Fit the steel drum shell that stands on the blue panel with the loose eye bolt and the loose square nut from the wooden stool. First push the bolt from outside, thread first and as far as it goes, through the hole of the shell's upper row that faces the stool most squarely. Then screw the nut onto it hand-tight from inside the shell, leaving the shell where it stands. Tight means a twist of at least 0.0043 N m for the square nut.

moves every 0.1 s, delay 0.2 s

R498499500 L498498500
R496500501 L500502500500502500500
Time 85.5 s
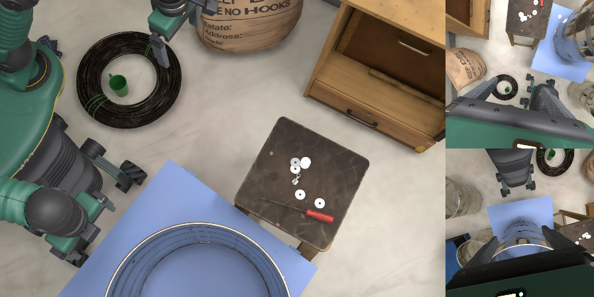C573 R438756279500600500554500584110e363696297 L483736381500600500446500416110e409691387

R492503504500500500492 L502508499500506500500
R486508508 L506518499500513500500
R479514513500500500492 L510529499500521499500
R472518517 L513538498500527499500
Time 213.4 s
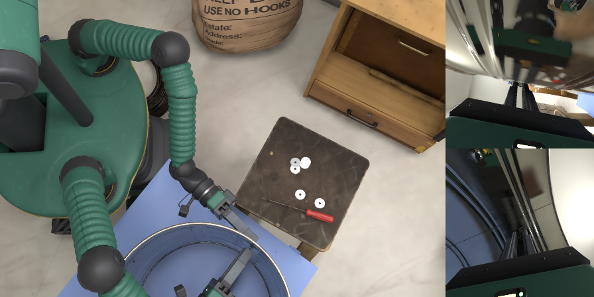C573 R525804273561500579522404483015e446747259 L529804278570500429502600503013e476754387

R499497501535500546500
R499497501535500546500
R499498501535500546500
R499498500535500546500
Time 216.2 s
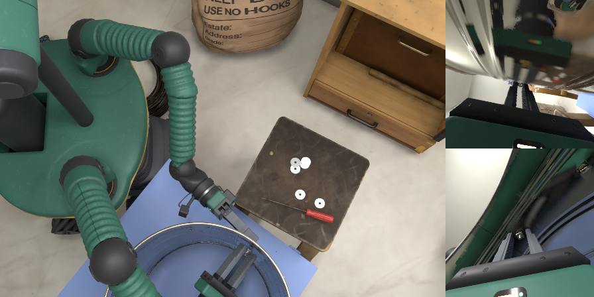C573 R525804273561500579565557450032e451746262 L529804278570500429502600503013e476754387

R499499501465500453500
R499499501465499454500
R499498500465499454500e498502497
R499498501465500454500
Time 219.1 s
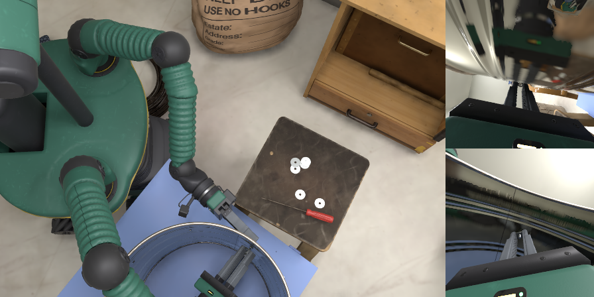C573 R525804273561500579572458445016e448747260 L529804278570500429502600503013e476754387

R499498501535500546500
R499498500535500546500
R499498500535501546500
R499498500535501546500
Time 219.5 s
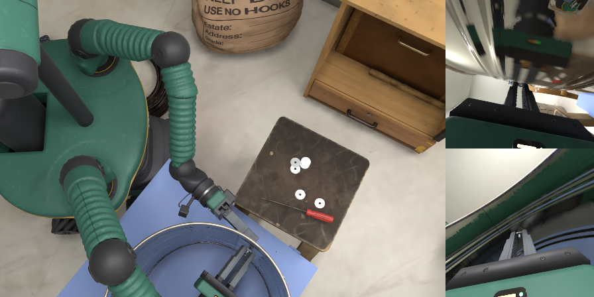C573 R525804273561500580572541445016e452746262 L529804278570500429502600503013e476754387

R499498501535500546500
R499498500535500546500
R500498500535501546500
R500498500535501547500
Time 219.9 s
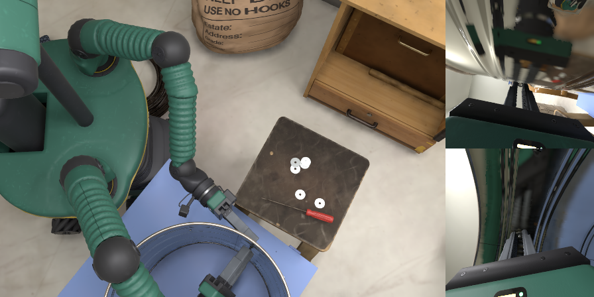C573 R525804273560500580523596483016e454746264 L529804278570500429502600503013e476754387

R499498500532500543516
R499498500520500527500
R499498501508500510500
hold
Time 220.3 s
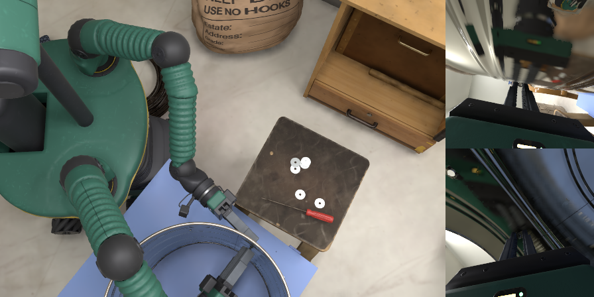C573 R525804273561500580459585531017e455746265 L529804277570500429502600503013e476754387

R499498501497500497500
R499498501485500481500
R499498501473500463500
R499499500467500455500
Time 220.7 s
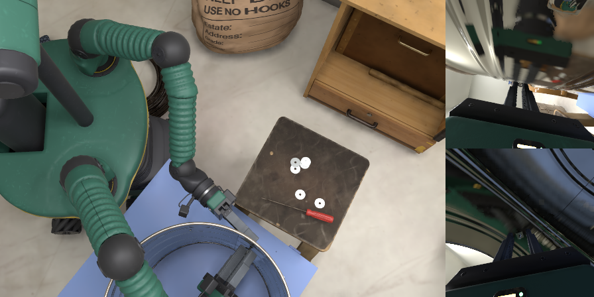C573 R525804273561500580452580536032e455746265 L529804278570500429502600503013e476754387

R499499500465500454500
R499498501465500453500
R499498501465500453500e498501498
R499498500465500453500
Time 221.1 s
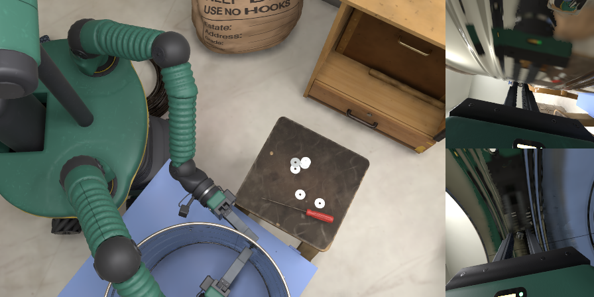C573 R525804273561500580508599494032e454746264 L529804278570500429502600503013e476754387

R499498501465500454500
R499498501465500454500
R499498501465500453500
R499498500466500453500
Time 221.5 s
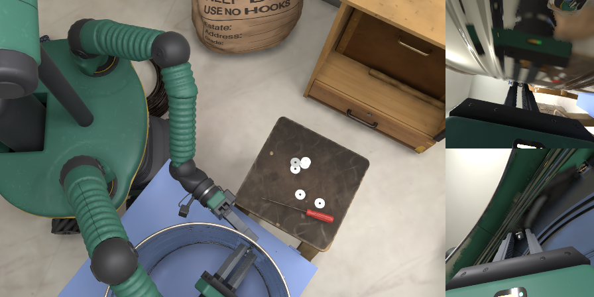C573 R525804273561500579565557450032e452746263 L529804278570500429502600503013e476754387

R499499500466500454500
R499498500465500454500
R499498501465500453500
R499498501465500453500
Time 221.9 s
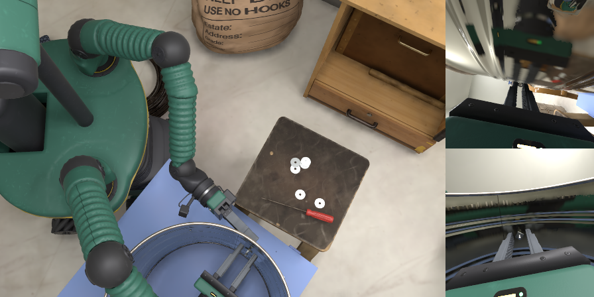C573 R525804273561500579577476441032e449747261 L529804278570500429502600503013e476754387

R499499501465500454500
R498498501465500454500
R499498501465500454500e497502497
R499498500465500454500
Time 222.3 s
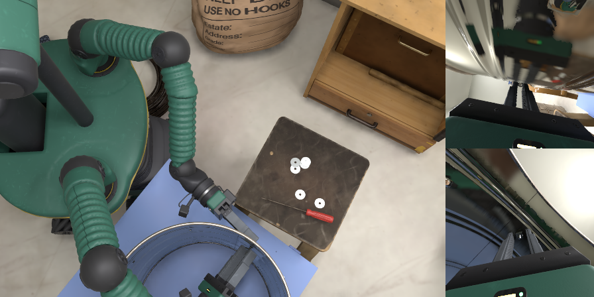C573 R525804273561500579535411472032e447747259 L529804278570500429502600503013e476754387

R499498501464500454500
R499498500464500453500
R499498500467500457468
R499498500480500473500
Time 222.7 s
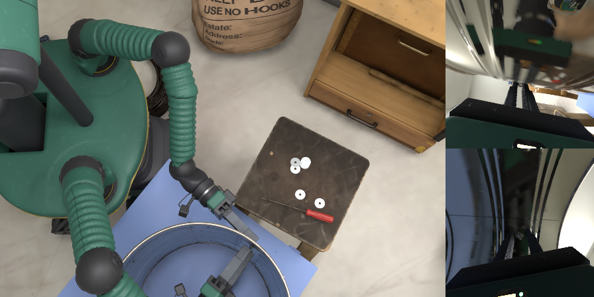C573 R525804273561500579470407523032e444748258 L529804278570500429502600503013e476754387

R499498501492500490500
hold
hold
hold
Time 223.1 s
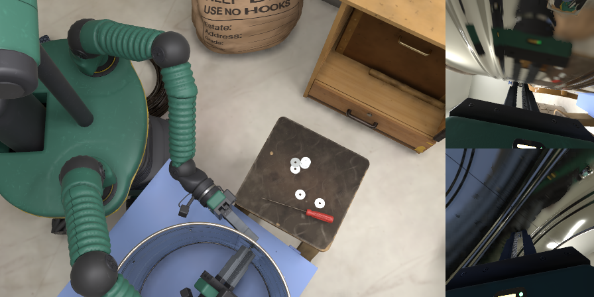C573 R525804273561500579437439548015e442748256 L529804278570500429502600503013e476754387

R499499501515500519500
R499499501529500538500
R499499501534500546500
R499498501535500546500
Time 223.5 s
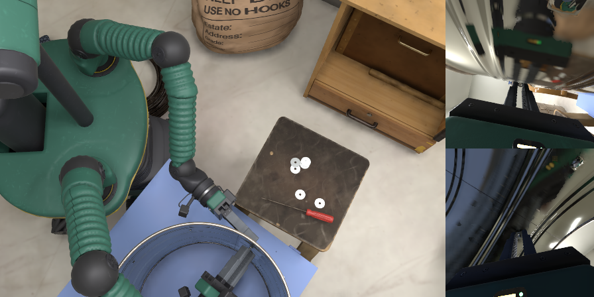C573 R525804273561500579457416533015e443748257 L529804278570500429502600503013e476754387

R499498502535500546500
R499498502535499546500
R499498501535499546500
R499497501535500546500
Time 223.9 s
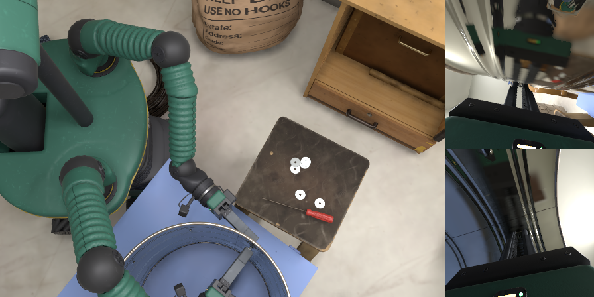C573 R525804273561500579514402489015e445747259 L529804278570500429502600503013e476754387

R499497501535500546500
R499497501535500545500
R499498501535501545500
R499498501535501546500
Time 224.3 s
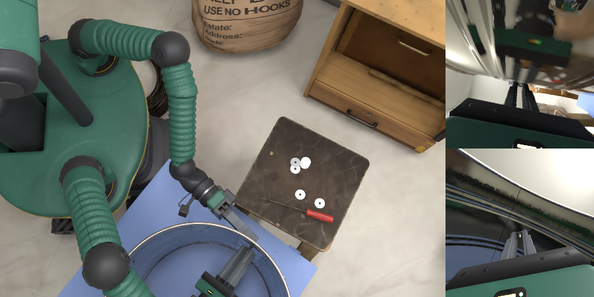C573 R525804273561500580569449448015e448747260 L529803278570500429502600503013e476754387

R499497501535500546500
R500497501535500546500
R500497501535501546500
R499498501535501546500
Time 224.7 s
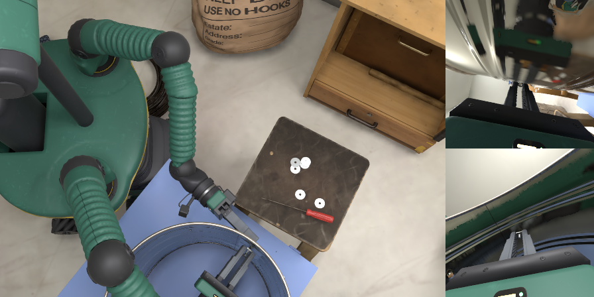C573 R525804273561500580576531442015e451746262 L529803278570500429502600503013e476754387

R500498501535500546500
R500498501535500546500e509502504
R500498501535501546500
R500498501535501546500
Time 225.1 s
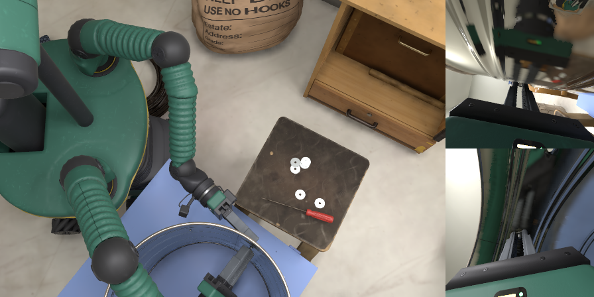C573 R525804273560500580531592477015e453746263 L529804277570500429502600503013e476754387

R500498501535500546500
R500498501532500543517
R500498501520500528500
hold
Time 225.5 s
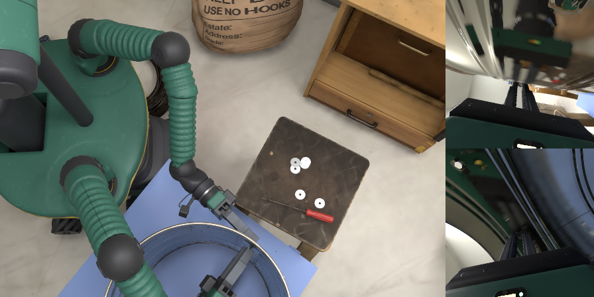C573 R525804273560500580465590527015e455747265 L529804277570500429502600503013e476754387

hold
R499499500498501496500
R499498500486501481500
R499498501473500464500
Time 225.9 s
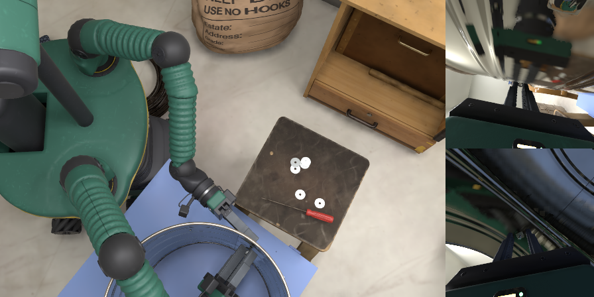C573 R525804273561500580452579537032e456746265 L529804278570500429502600503013e476754387

R499498501466499455500
R499499501465500453500
R498498501465500453500
R498498501465500454500
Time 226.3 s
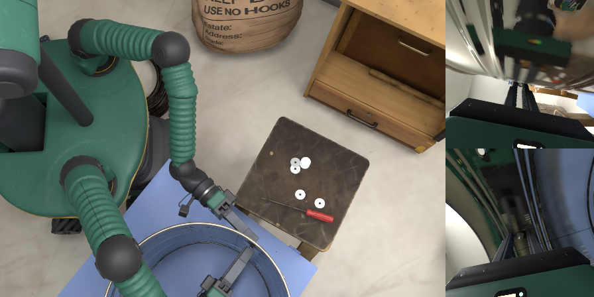C573 R525804273561500580500600500032e455746264 L529804278570500429502600503013e476754387

R499498500465500454500
R499498500465500453500
R499498501465500453500e498502497
R499498501465500454500
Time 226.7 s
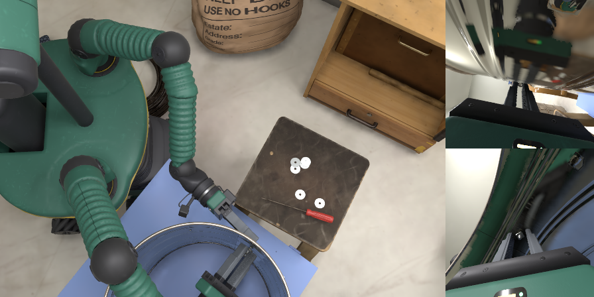C573 R525804273561500579560566454032e452746263 L529804278570500429502600503013e476754387

R500498501465500454500
R499498500465500453500
R499499500465500453500
R499499501465500454500
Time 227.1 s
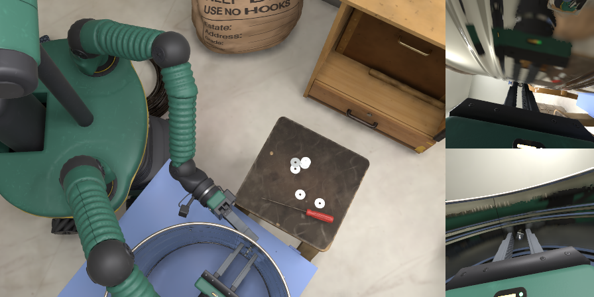C573 R525804273561500579578486440032e450746262 L529804278570500429502600503013e476754387

R499498501465500454500
R499498501465499454500
R498498500465499454500
R499498500465500454500
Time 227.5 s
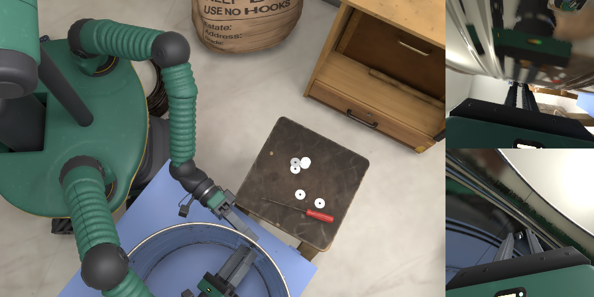C573 R525804273561500579543416467032e448747260 L529804278570500429502600503013e476754387

R499498501465500454500
R499498501465500454500
R499498500465500453500e496504496
R499498501467500456468
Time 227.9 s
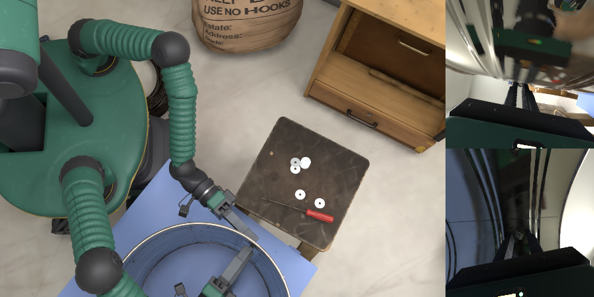C573 R525804273561500579478404517032e445747258 L529804278570500429502600503013e476754387

R499498501479500473500
R499498501492500490500
hold
hold
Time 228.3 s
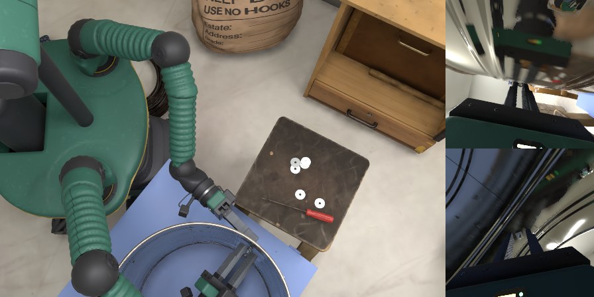C573 R525804273561500579437439548032e442748257 L529804278570500429502600503013e476754387

hold
hold
hold
hold
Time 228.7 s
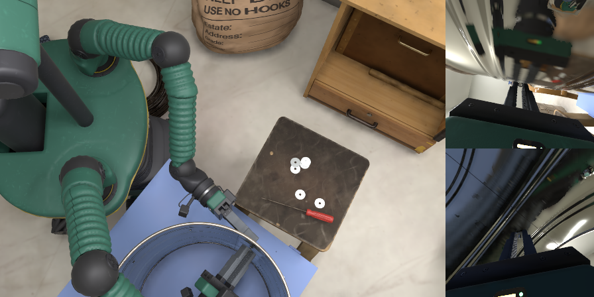C573 R525804273561500579437439548016e442748257 L529804278570500429502600503013e476754387

hold
R499498501514500519500
R499498501529500538500
R499498501535500546500
R499498501535500546500
R499498501535500546500
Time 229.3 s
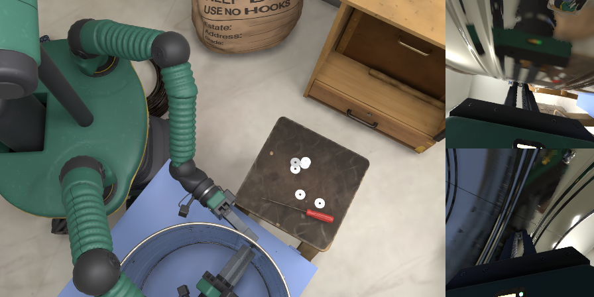C573 R525804273561500579457416533016e444748258 L529804278570500429502600503013e476754387

R499498501535500546500
R499498501535500546500
R499498501535500545500
R499498501535500545500
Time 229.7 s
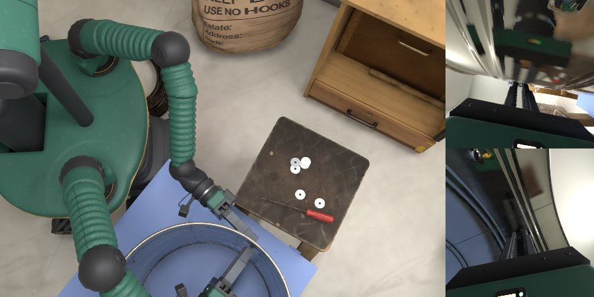C573 R525804273561500579523404483016e447747259 L529804278570500429502600503013e476754387

R499498501535500546500
R499497501535500546500
R499497501535500546500
R499497500535500546500
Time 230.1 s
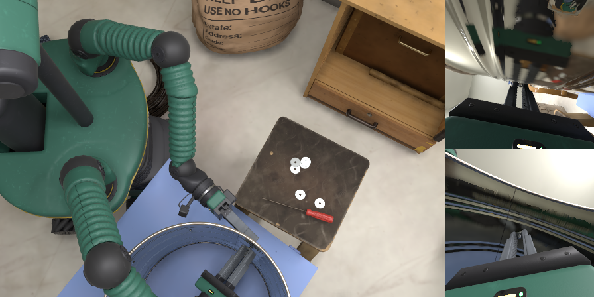C573 R525804273561500579572458445016e449747261 L529804278570500429502600503013e476754387

R499498500535500546500
R499498500535501546500
R499498500535501546500
R499498500535500546500
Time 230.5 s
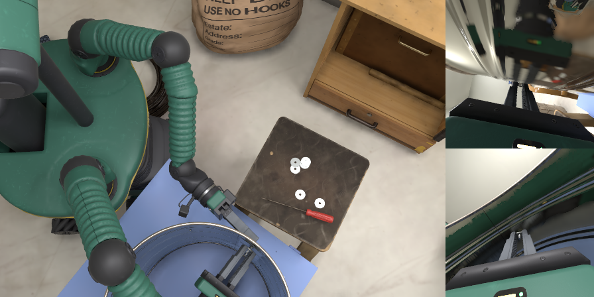C573 R525804274560500580573541445016e451746262 L529803278570500429502600503013e476754387

R499498500535500546500
R499498500535501546500
R499498500535501546500e508501504
R499498500535500546500
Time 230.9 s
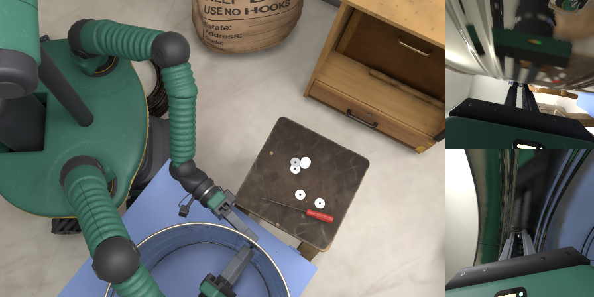C573 R525804274560500580523596483016e453747264 L529804277570500429502600503013e476754387

R499498500532500543516
R499498500520500528500
hold
R499498500501500501500
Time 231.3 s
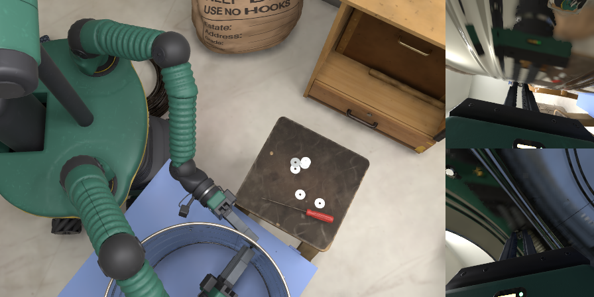C573 R525804274561500579459586532016e456746265 L529804277570500429502600503013e476754387

hold
hold
R499499501498500497500
R499499501486500481500
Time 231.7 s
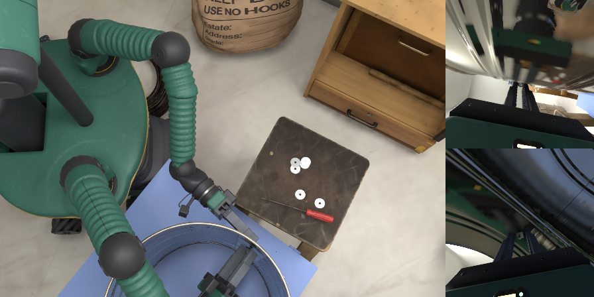C573 R525804273561500579451579537032e456746265 L529804278570500429502600503013e476754387

R499498501473500464500
R499498501466500455500
R499498501465500453500
R499498501465500453500
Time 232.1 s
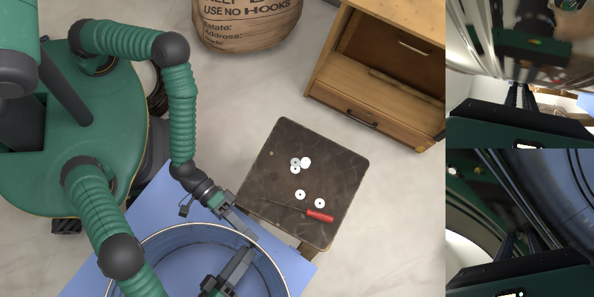C573 R525804273561500579475595519032e455746265 L529804278570500429502600503013e476754387

R499498501465500454500
R499498501465500454500
R499498500465500453500
R499498500465500453500
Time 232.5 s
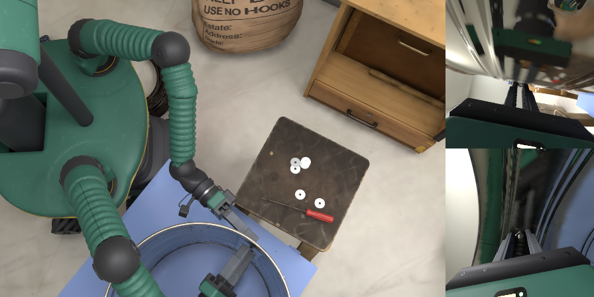C573 R525804274561500579540586469032e453746264 L529804278570500429502600503013e476754387

R499498501465500454500
R499498501465500454500
R499498501465500453500
R498498500465499453500e498503497
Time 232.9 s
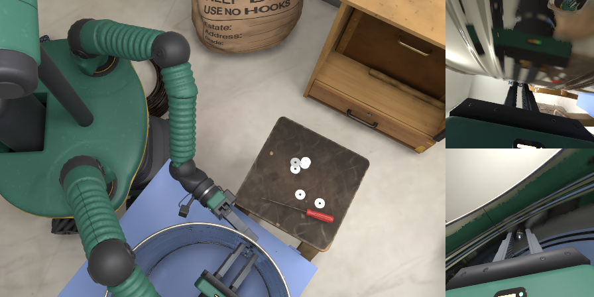C573 R525804274561500579578518440032e451746262 L529804278570500429502600503013e476754387

R499498501465499454500
R499498501465500454500
R499498500466500454500
R499499500465500454500
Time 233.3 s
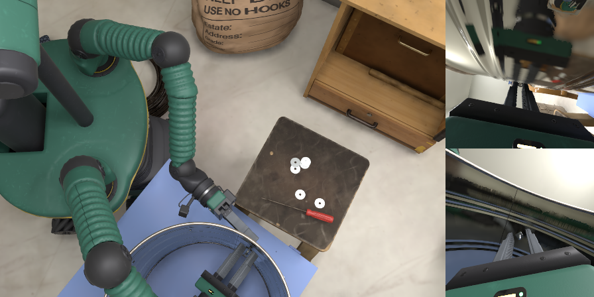C573 R525804274561500580562437453032e449747261 L529804278570500429502600503013e476754387

R499499501465500453500
R499498501465500453500
R499498500465500454500
R499498501465500454500
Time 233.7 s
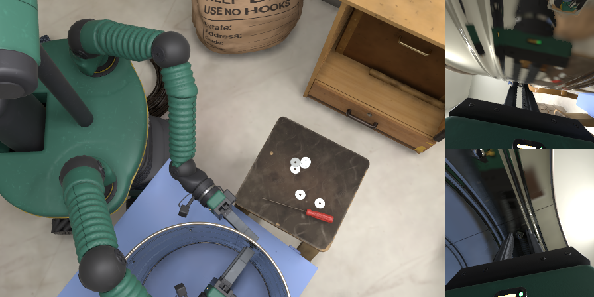C573 R525804274561500579503400498032e446747259 L529804278570500429502600503013e476754387

R499498501467500457468
R499498501479500473500
R499498500492500490500
hold
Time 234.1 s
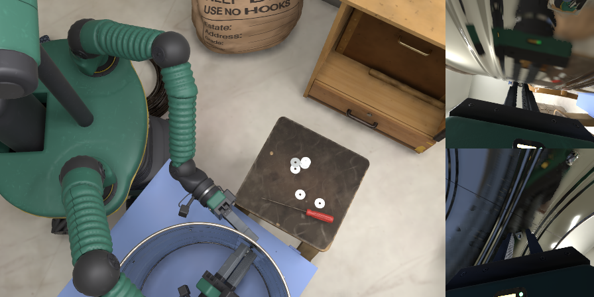C573 R525804274561500579443430543025e443748257 L529804278570500429502600503013e476754387

hold
hold
R499498501514500519500
R499498501529500538500
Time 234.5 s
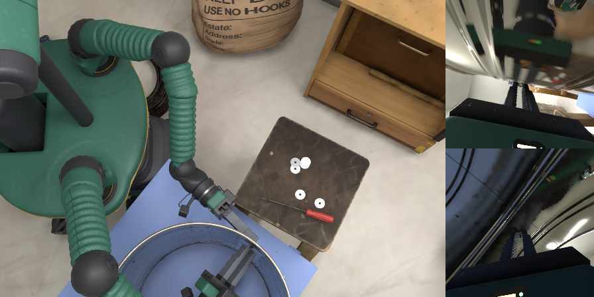C573 R525804274561500579437439548015e442748257 L529804278570500429502600503013e476754387

R499498501534500546500
R499498501534500546500
R499498501535500546500
R499498501535500546500
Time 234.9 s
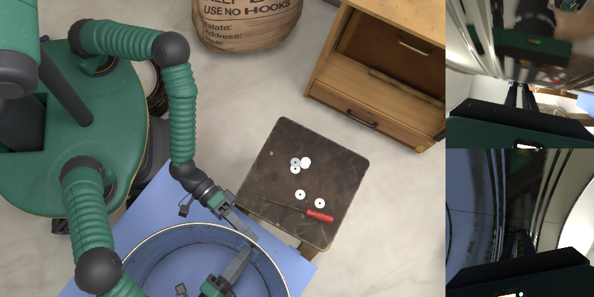C573 R525804274561501579481403516015e444747258 L529804278570500429502600503013e476754387

R499498501535500546500
R499498501535500546500
R499498501535500546500
R499498501535500546500e509500505
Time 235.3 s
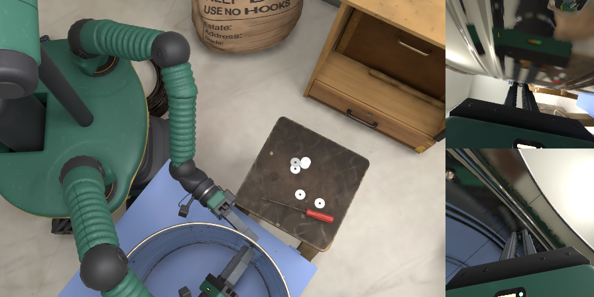C573 R525804274561500579545418466015e447747260 L529804278570500429502600503013e476754387

R499497501535500546500
R499497501535500546500
R499498501535500546500
R499498501535501546500
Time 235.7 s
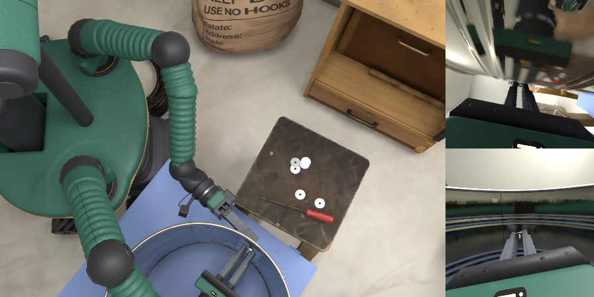C573 R525804274561500580579489440015e450746262 L529804278570500429502600503013e476754387

R499498501535500546500
R499497501535500546500
R499498500535500546500
R499498500535500546500
